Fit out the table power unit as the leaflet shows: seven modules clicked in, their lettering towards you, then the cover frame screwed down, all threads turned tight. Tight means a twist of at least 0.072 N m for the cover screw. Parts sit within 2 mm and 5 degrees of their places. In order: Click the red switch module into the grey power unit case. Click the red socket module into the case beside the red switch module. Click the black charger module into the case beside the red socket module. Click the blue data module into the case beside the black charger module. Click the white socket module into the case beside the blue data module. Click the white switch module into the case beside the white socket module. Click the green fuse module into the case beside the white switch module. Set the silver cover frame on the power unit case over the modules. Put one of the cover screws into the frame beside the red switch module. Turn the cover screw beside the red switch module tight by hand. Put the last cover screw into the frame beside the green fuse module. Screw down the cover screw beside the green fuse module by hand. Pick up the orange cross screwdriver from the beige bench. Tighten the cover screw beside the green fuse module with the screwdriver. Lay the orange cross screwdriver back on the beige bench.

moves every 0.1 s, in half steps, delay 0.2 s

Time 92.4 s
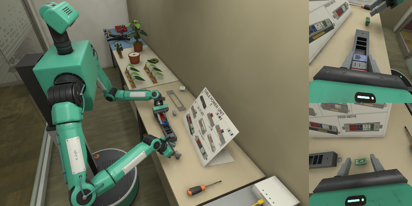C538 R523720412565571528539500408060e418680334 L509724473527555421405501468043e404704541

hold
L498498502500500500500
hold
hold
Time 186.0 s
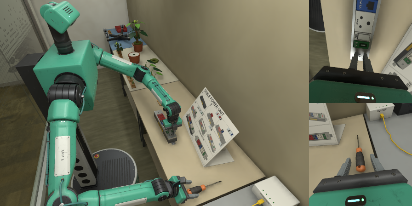C538 R538725357578556527533499405060e411663318 L518724446500600500589500546016e468655524

L498498502502386500500
L498498502502386500500
L498498502502386500500e487520491
L498498502502384500500
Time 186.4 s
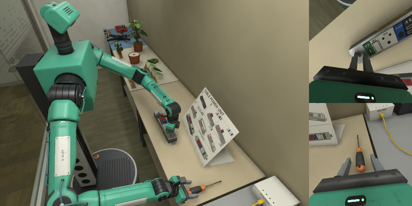C538 R538725357578556527533499405060e410663318 L519724446500600500522500598016e466659523

L498500502502386498500
L496500502502386498500e485522488
L496498500500386500500
L498498502502386500500
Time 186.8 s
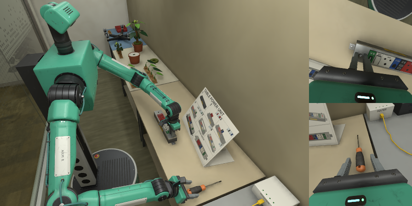C538 R538725357578556527533499405060e410663318 L518724446500600500439500579016e463664522

L498500502502386500500e484522482
L498498502502394500500
L498498502502434498500
L496500502500476498500
